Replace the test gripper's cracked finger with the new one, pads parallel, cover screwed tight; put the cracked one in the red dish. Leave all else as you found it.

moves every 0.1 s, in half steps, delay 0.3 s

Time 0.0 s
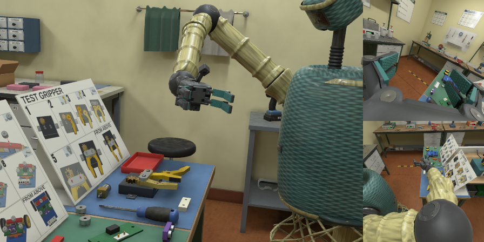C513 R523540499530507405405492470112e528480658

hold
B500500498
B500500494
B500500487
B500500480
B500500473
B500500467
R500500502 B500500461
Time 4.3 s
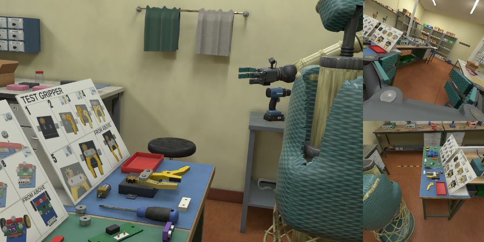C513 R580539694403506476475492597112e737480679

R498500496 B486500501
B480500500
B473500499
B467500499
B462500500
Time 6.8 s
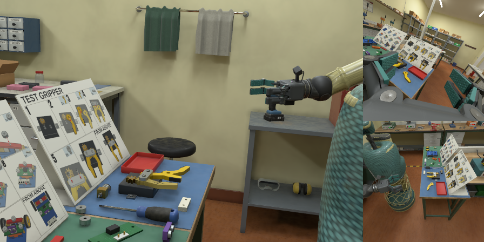C513 R569540564403506478477492597112e726480546

B449500499
B454500499
B459500499
B464500499
B470500499
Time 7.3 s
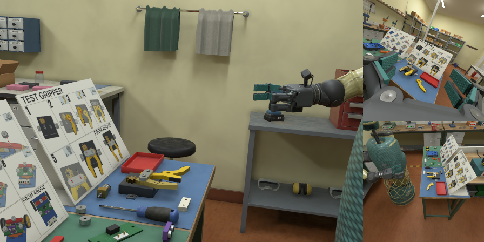C513 R565540530403506478478492597112e723480514

B476500499
B482500500
B488500500
hold
B499500505
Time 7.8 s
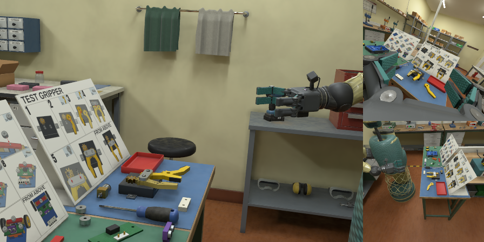C513 R564540514403506479478492597112e721480496

B500500514
B500500525
R496500498 B500500536
R496500500 B500500546
B501500556
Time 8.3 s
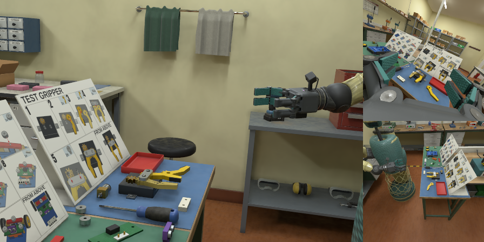C513 R560540510403506476476492597112e719480494

B501500563
B500500569
R498500498 B500500575
B500500578
B500500579
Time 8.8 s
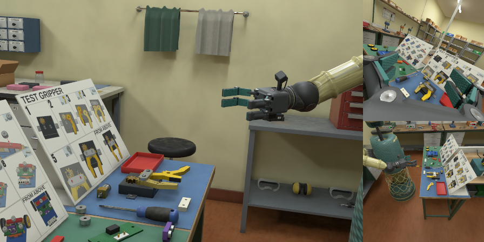C513 R536540495410506457457492590112e697480510

B500500578
B500500576
B500500573
B500500567
B500500560
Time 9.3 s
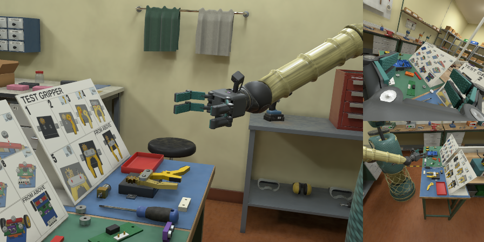C513 R508540465426507433433492573112e659480526

B500500552
B500500543
B500500532
R502500502 B500500521
B500500510
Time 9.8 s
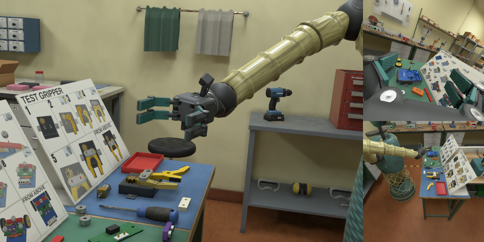C513 R494540439442507419419492558112e624480530

R502498502
hold
hold
hold
hold
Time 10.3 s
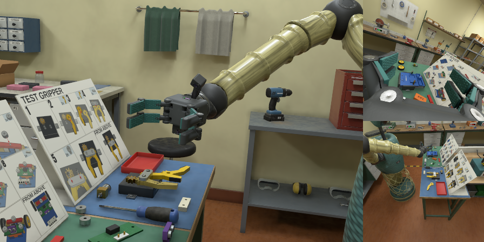C513 R491540431448506415415492552112e614480530

R500502498
R498506498502502496500e498504502
R496512496503504494500e498506504
R497518494503504492500e497508506
R495524493505506489500e495510506
R495528493507508487500e495512508
R495530491508510485500e493514507
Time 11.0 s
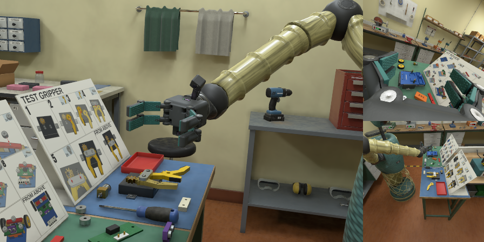C513 R491541430446509416416494553112e614481531

R493534491508512483500e493516509
R493538493510514481500e493518509
R494540495510516481500e493520511
R496540498510518481500e493520511
R496540502512520481500e493522513
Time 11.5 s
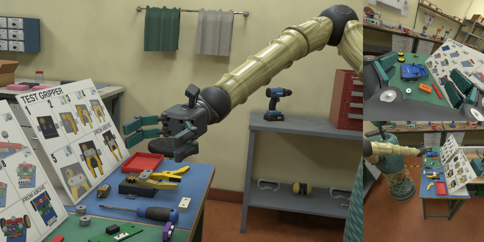C513 R489549428442521421419501559112e612485533

R495538506512522481500
R497536510512524481500e493526513
R500534514512526481500e493522511
R500530516512528483500e491524511
R502526520512530485500e491528513
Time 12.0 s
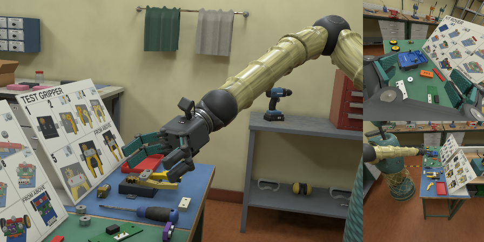C513 R488561428434541436433508574112e610492537

R503522526509532487500
R503516530509534491500e493530513
R505512531509534493500e490534515
R506508535509534493500e491534513
R508502537507534495500e491532511
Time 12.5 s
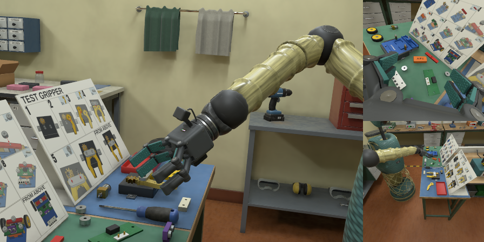C513 R488568435427556461458508590112e608499541

R512498536506534497500e493530511
R512494538506532499500e493528509
R512492538504532500500e493526509
R514490536504532502500e493524509
R516490534504530502500e493524507
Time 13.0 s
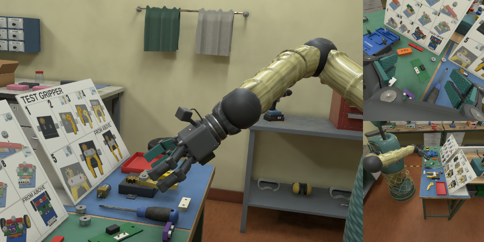C513 R491569444422561489488503599112e606508544

R515490532504526502500e493522505
R513488528504524502500e493518505
R513490526502520502500e494516501
R512490521502518504500e496514504
R510490517502516504500e494510501
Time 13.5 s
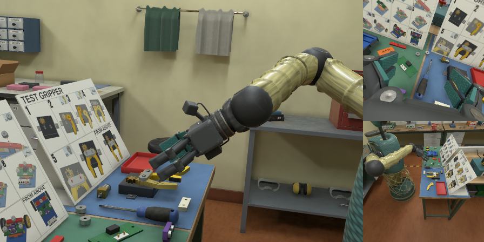C513 R495566454421560512515501599112e605515547

R509494511502512502500e496508502
R505496509e498506500
R504498504500504500500
hold
hold
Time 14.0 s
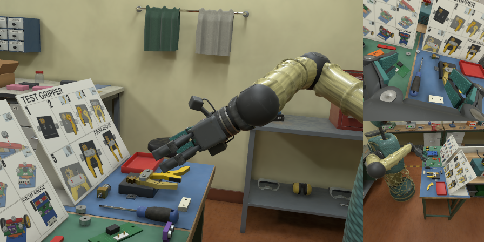C513 R498564459422558523528500596112e604519548

hold
hold
R496524502502500500481
R492552501502500500460
R490570501500500500460
R490576501500502500463
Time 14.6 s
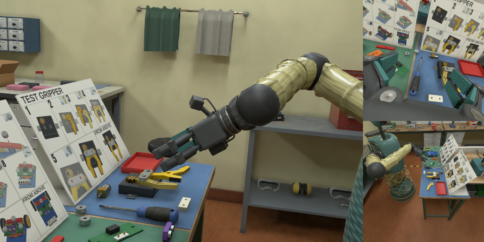C513 R498564460422558524530500595112e604519548

R490578503
R488576503
R490566501
R494556501e488546503
R496544500
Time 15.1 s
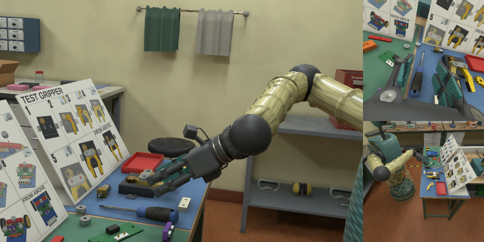C513 R495582460422557525531500595055e598530548

R500534500
R500516500
R500506500
hold
R500500500500500500460
